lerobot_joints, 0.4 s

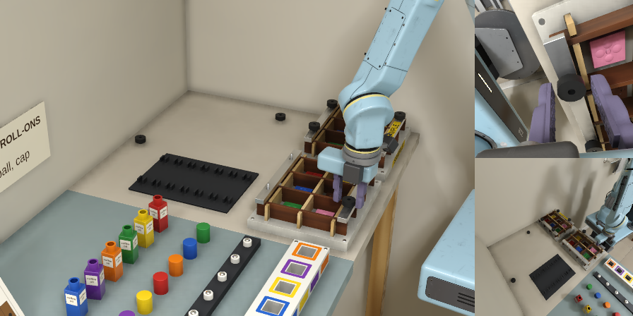R joints -16 19 20 140 -24 26 -46, 328 175 80, 0 0 -100, 100 0 0, 34. Torso joints 455. Camera -123 1366 855, 45 -75 -48, -86 -52 1
{"j1.pos": -16.2, "j2.pos": 19.5, "j3.pos": 19.7, "j4.pos": 139.9, "j5.pos": -23.8, "j6.pos": 26.2, "j7.pos": -45.9, "grip.pos": 47, "t1.pos": 455.4}

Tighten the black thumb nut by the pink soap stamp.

{"j1.pos": -1.7, "j2.pos": 21.4, "j3.pos": 33.9, "j4.pos": 140.1, "j5.pos": -36.9, "j6.pos": 28.6, "j7.pos": -90.3, "grip.pos": 47, "t1.pos": 455.4}
